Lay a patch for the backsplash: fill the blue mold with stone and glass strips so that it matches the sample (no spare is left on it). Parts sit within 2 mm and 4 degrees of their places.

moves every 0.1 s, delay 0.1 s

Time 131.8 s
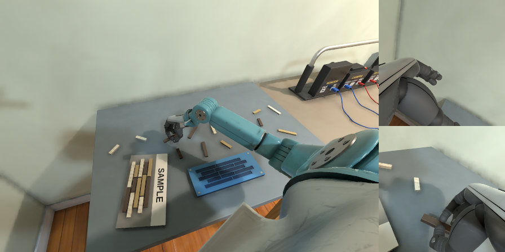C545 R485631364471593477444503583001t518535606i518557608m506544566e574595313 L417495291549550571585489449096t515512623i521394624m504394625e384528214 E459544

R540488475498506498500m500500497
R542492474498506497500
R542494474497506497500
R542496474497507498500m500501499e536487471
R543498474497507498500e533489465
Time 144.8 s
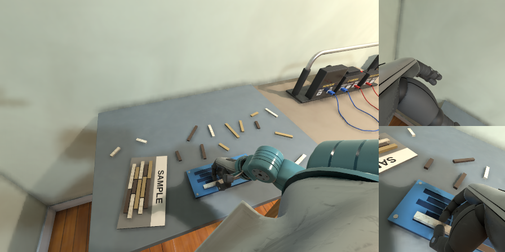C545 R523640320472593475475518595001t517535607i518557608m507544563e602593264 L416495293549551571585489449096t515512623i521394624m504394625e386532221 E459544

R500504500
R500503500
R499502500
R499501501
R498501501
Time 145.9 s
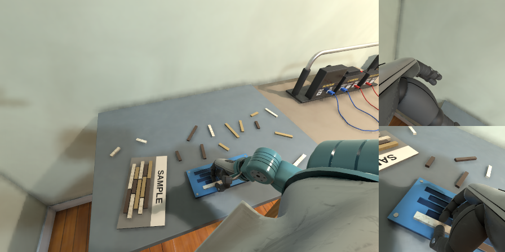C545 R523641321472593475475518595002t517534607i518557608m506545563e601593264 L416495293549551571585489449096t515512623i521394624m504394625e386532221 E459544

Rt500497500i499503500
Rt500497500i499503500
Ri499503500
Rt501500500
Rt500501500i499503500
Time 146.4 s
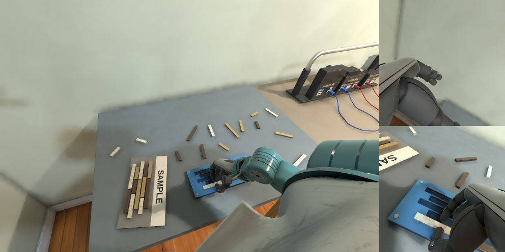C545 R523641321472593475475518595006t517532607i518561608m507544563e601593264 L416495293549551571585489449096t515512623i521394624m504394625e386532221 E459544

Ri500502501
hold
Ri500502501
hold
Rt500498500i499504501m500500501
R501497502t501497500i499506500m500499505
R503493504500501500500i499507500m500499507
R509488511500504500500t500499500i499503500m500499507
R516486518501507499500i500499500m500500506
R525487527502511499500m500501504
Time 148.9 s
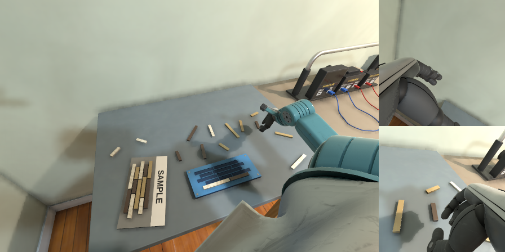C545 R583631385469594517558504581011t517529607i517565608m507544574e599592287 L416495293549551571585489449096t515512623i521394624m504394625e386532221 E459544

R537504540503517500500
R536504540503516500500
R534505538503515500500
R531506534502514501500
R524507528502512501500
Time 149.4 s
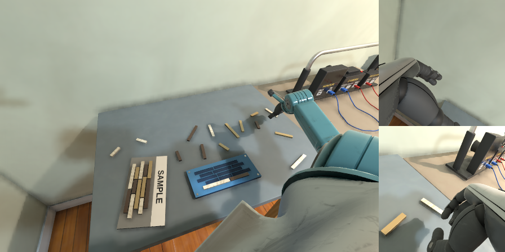C545 R602633406474592529579502562011t517529607i517565608m507544574e592589305 L416495293549551571585489449096t515512623i521394624m504394625e386532221 E459544

R516507522501509500500
R509506514501505499500
R503504507
hold
hold
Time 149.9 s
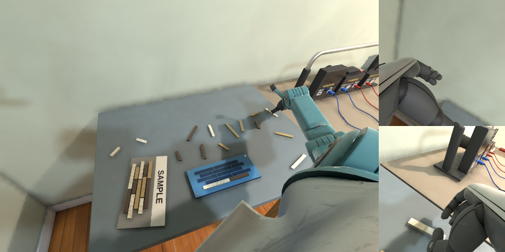C545 R608636414477591534585502553011t517529607i517565608m507544574e588587313 L416495293549551571585489449096t515512623i521394624m504394625e386532221 E459544

hold
R499505503500502500500
R497510506500503500500t500502500i500498500
R495513508500503500500t500501499i500498499
R495514508500503500500t500501500i500498500
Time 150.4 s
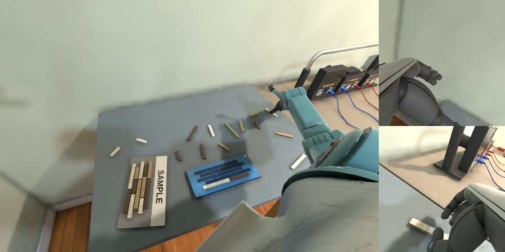C545 R608639416478591534586502551009t517530607i517564608m507544574e584587316 L416495293549551571585489449096t515512623i521394624m504394625e386532221 E459544

R496512506t500501499i500498499
R497508504t501503499i501496499m500500498
R498505503t501500500i500499500m500500501
R499504502i500501501
Rt500499501
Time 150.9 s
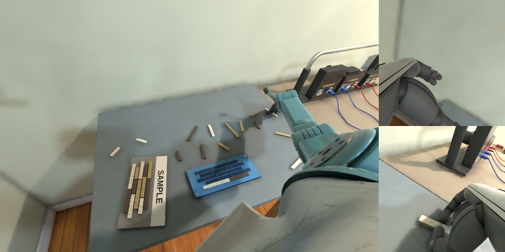C545 R606644419478591535587502549006t518532606i518561607m507544573e580586319 L416495293549551571585489449096t515512623i521394624m504394625e386532221 E459544

Ri500501500
hold
Rt500505500i501495500
hold
Ri500495500
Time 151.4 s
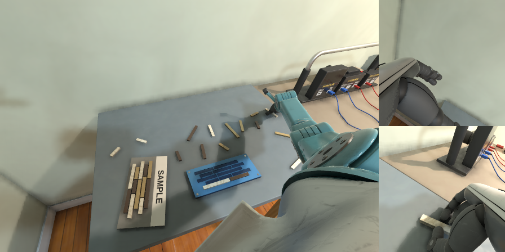C545 R606644419479591535587502549004t518533607i518561608m507544575e580586319 L416495293549551571585489449096t515512623i521394624m504394625e386532221 E459544

Ri500495500
Rt500499499i500498499m500500499
Rt500501498i501497497m500500497
Rt500504497i501496496
Rm500500497
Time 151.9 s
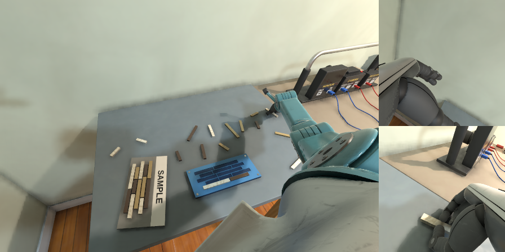C545 R606644419479591535587502549002t518534606i519557607m507544572e580586319 L416495293549551571585489449096t515512623i521394624m504394625e386532221 E459544

R500498500t501505498i501495498m500500497
R499494499m500500497
R497489495500498500500m500500497
R493485489499495500500t500506498m500500497e518505481
R487483479499491501500e525507472
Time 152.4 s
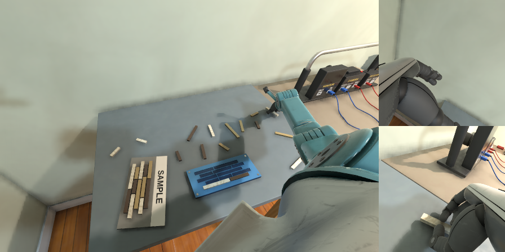C545 R604640417478591534586502551001t518534606i519557608m507544568e584587315 L416495293549551571585489449096t515512623i521394624m504394625e386532221 E459544

R480483469498486501500i500494498m500500497
R475485462498483502500
R473488459498482502500i501494497m500500497
R473491458497481502500
R473493458497481502500
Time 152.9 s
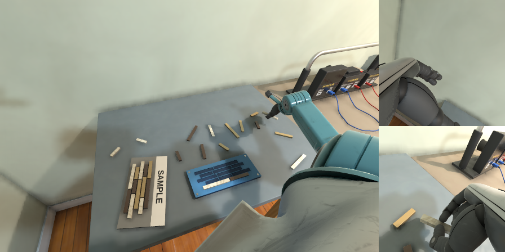C545 R591633397468592523568505573001t518535606i518557608m507544564e596591295 L416495293549551571585489449096t515512623i521394624m504394625e386532221 E459544

R472495459497481501500m500501499
R471497459497481501500e514497468
R471498458497481501500e514495470
R472499458497481502500e512494471
R472499459497481502500
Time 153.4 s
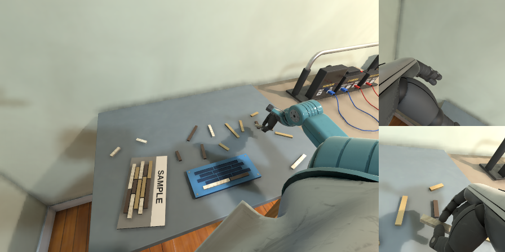C545 R576631375462592507540510591002t518535606i519557608m507545563e603590278 L416495293549551571585489449096t515512623i521394624m504394625e386532221 E459544

R472500459497481501500
R471502459497481500500
R471503459497481500500
R471503458497481501500
R471504458497481501500
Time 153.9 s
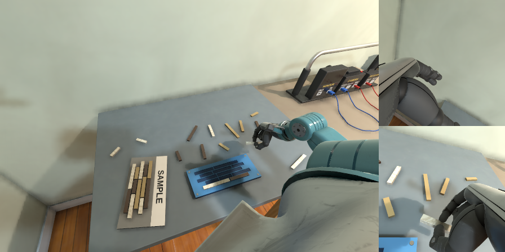C545 R561632353463592490507514599002t518535606i519557608m507545563e607587266 L416495293549551571585489449096t515512623i521394624m504394625e386532221 E459544

R472507460497481500500
R473508463498483499500
R477509468498486500500
R483510475498489500500
R489510484498492500500
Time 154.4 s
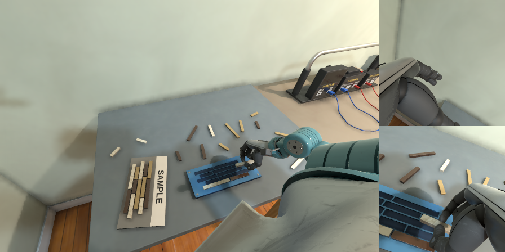C545 R549636334468592477480518596002t518535606i519557608m507545563e608584260 L416495293549551571585489449096t515512623i521394624m504394625e386532221 E459544

R494507493499496500500
R498504498
hold
hold
hold
R500504501500499500500
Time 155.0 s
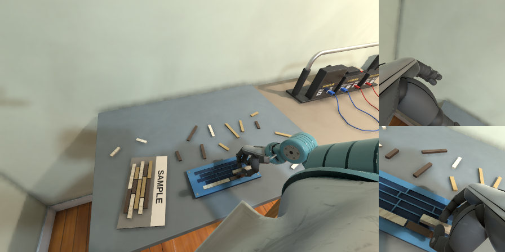C545 R547638332469592475477519595002t518535606i519557608m507545563e607585260 L416495293549551571585489449096t515512623i521394624m504394625e386532221 E459544

R501507501500498500500
R501507500
R500505500
R500504500
hold
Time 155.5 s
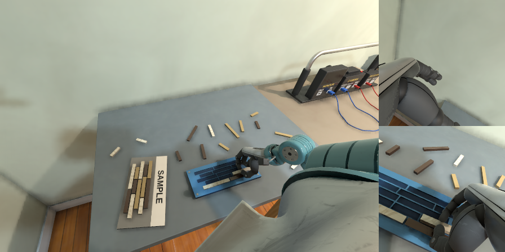C545 R548641332470592474475518595002t518535606i519557608m507545563e607585260 L416495293549551571585489449096t515512623i521394624m504394625e386532221 E459544

R499501500
R498501500
R498501501
R498501501
hold
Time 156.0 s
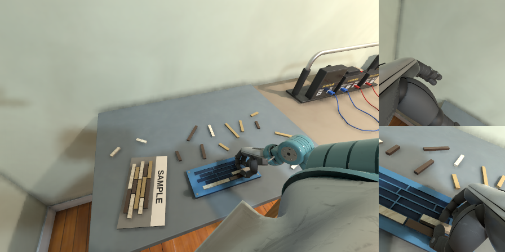C545 R547641332470592474475519595002t518534606i519557608m507545563e607586261 L416495293549551571585489449096t515512623i521394624m504394625e386532222 E459544

Rt501504498i501495497
Rt500501499i500499499
Rt500499500i500501500
Ri500502500
Rt500498500i500503500
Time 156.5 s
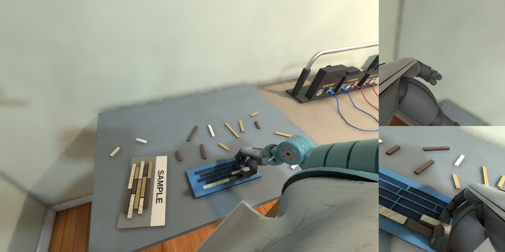C545 R547641333470592474475519595003t518533606i519558608m507545563e607586261 L416495293549551571585489449096t515512623i521394624m504394625e386532221 E459544

Rt500497501i500503500
Rt500496501i499503500
Rt500497500i499503500
R500501500t500497500i499503501
hold
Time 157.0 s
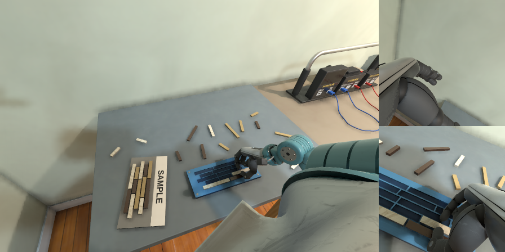C545 R547641333470592474475518595008t518529606i518560607m507545563e607586261 L416495293549550571585489449096t515512623i521394624m504394625e386532221 E459544

Rt500501500i500503501
Rt500503500i500503501
hold
Ri500503502
hold
Ri499504502
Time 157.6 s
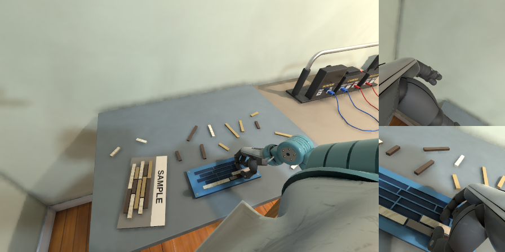C545 R547641333470592474475518595006t518532606i519561608m507545563e607586261 L416495293549551571585489449096t515512623i521394624m504394625e386532222 E459544

Ri499503501
R500499501t500497500i499508501m500499504
R501494502500501500500i499509500m500498507
R503490505500504500500i499508500m500498507
R506488508501508500500i500500499m500500506
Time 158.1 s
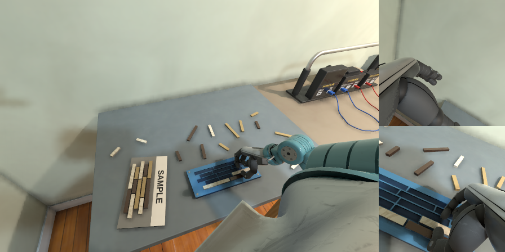C545 R547640333469592475476518595012t518529606i518568608m507543568e607585261 L416495293549551571585489449096t515512623i521394624m504394625e386532221 E459544

R509487512501512500500i500496499m500501505
R511489516501516500500
R513491519502518500500
R513493519502519500500i500499500
R513494519502519500500
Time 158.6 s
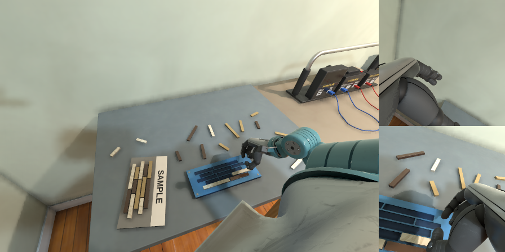C545 R552634341464592486502516599011t518529606i517565608m507544574e604590259 L416495293549551571585489449096t515512623i521394624m504394625e386532221 E459544

R513495519502519500500
R513496520502519500500
R513498520502519500500
R513498519502519499500e489512508
R513498519502519499500
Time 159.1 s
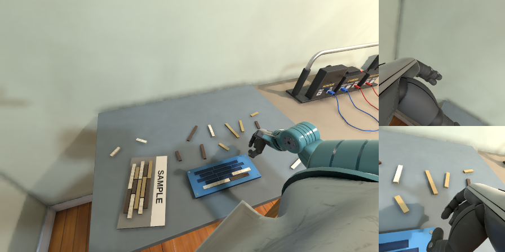C545 R559632352461592502535513593011t518529606i517565608m507544574e597597262 L416495293549551571585489449096t515512623i521394624m504394625e386532221 E459544

R512499520502519499500
R512500520501519499500
R512500519501519499500
R512500520502519499500
R512500520502519498500
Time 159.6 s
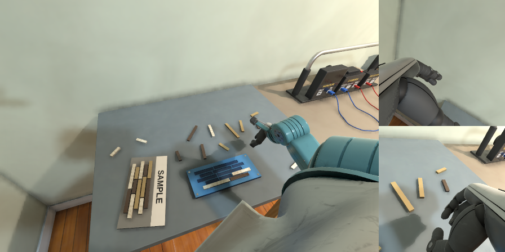C545 R566631363466592517565510575011t518529606i517565608m507544574e589603269 L416495293549551571585489449096t515512623i521394624m504394625e386532221 E459544

R512500520501519498500
R512501520501519498500
R512502521501519499500
R511502521501519499500e486504524
R511502521501519498500
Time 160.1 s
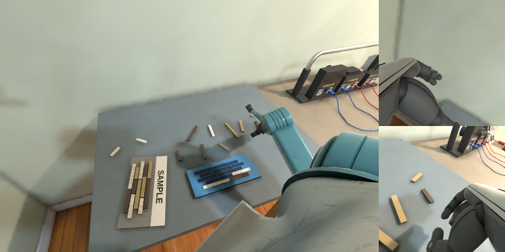C545 R573632374476592530587507549011t518529606i517565608m507544574e581607281 L416495293549551571585489449096t515512623i521394624m504394625e386532221 E459544

R512503521501519498500
R512504522501518498500
R511504521501518498500
R510505521501517498500
R508505518500515498500
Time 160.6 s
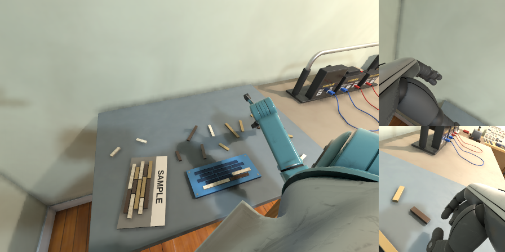C545 R580634386490592537598504517011t518529606i517565608m507544574e572607295 L416495293549551571585489449096t515512623i521394624m504394625e386532221 E459544

R506506515500511498500
R504505511501507499500
R502504507501504500500
R501503503
hold
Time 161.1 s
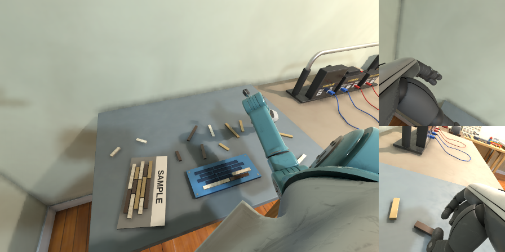C545 R582636392497592538600502502011t518529606i517565608m507544574e568606302 L416495293549551571585489449096t515512623i521394624m504394625e386532221 E459544

hold
R500501500
R500505503500501500500
R500509506500502500500t500502500i500498500
R500512507500503500500
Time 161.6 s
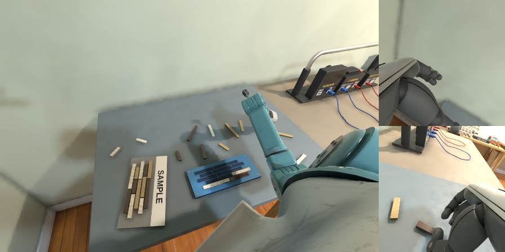C545 R583638393498592538600502500010t518529606i518565608m507544574e567606303 L416495293549551571585489449096t515512623i521394624m504394625e386532221 E459544

R500512508500503500500
R500511507
R500508505t500503499i500497499m500500498
R500505503t500499500i500499500m499500500
R500503502t500501499i500497499
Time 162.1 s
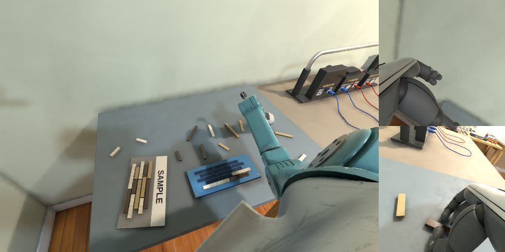C545 R583643396499592538600502498006t518532606i518562607m506544573e565605305 L416495293549551571585489449096t515512623i521394624m504394625e386532221 E459544

Rt500499501i500501501m500500502
Rm500500501
Rt500502501i500498501
Rt500505500i501495500
Ri501494500
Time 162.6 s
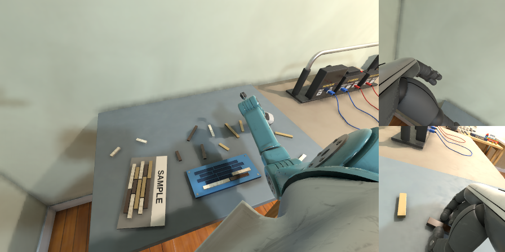C545 R583644397499592538600502498004t518533607i518560608m506543574e565605306 L416495293549551571585489449096t515512623i521394624m504394625e386532221 E459544

Ri501494500
Rt500498499i500499499
Rt500500498i500498497m500500499
Rt500503497i500496496m500500497
Rt501505498
